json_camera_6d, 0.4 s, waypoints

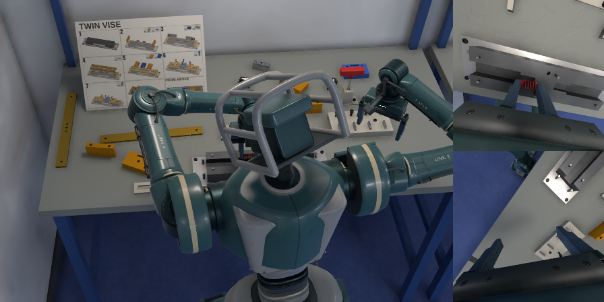R 447 -68 1691, 1 66 75, -84 -40 37, 110. L 68 6 1757, 1 65 76, 100 -7 4, 33. Base. Camera 1409, -1 -66 -75
{"right": {"position": [0.447, -0.068, 1.691], "rotation": [-0.547, 0.629, -0.552, -0.837, -0.403, 0.371], "gripper": 0.110}, "left": {"position": [0.068, 0.006, 1.757], "rotation": [-0.080, -0.755, 0.651, 0.997, -0.067, 0.045], "gripper": 0.033}, "base": [0.000, 0.000, 0.000]}

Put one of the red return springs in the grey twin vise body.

{"right": {"position": [0.446, -0.068, 1.691], "rotation": [-0.547, 0.629, -0.552, -0.837, -0.403, 0.370], "gripper": 0.110}, "left": {"position": [0.065, 0.007, 1.758], "rotation": [-0.071, -0.756, 0.651, 0.997, -0.061, 0.038], "gripper": 0.023}, "base": [0.000, 0.000, 0.000]}
